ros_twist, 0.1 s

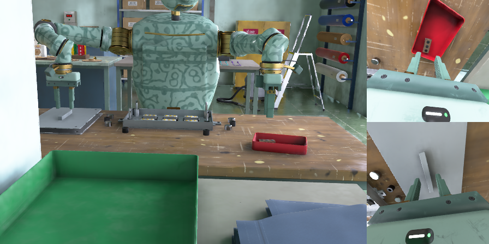R 477 -380 66, -1 1 -100, 0 -100 -1, 39. L 694 326 108, 4 1 -100, 100 0 4, 36. Base. Camera 1954 113 377, -97 -4 -24, -4 100 2

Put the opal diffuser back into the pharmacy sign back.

right_twist: {linear: {x: -0.003, y: -0.001, z: -0.067}, angular: {x: -0.08, y: -0.02, z: 0.00}}
right_gripper: {position: 0.039}
left_twist: {linear: {x: 0.000, y: 0.000, z: 0.000}, angular: {x: 0.00, y: 0.00, z: 0.00}}
left_gripper: {position: 0.036}
cmd_vel: {linear: {x: 0.000, y: 0.000}, angular: {z: 0.00}}
